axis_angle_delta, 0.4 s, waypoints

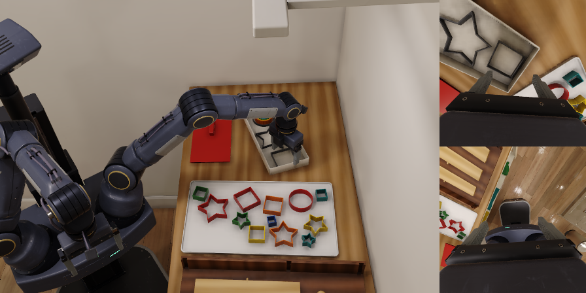R 377 7 311, 0 0 -100, 0 -100 0, 110. L 214 706 69, 0 0 -100, 99 16 0, 88. Base. Camera 1091 2 1358, -60 31 -74, 53 84 -8

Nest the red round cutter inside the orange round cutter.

right position: 0.0 0.0 0.0; rotation: 0.92 -0.39 0.02 0.1
left position: 14.8 -4.9 -1.0; rotation: -0.04 -0.04 -1.00 6.2
base: 0.0 0.0 0.0
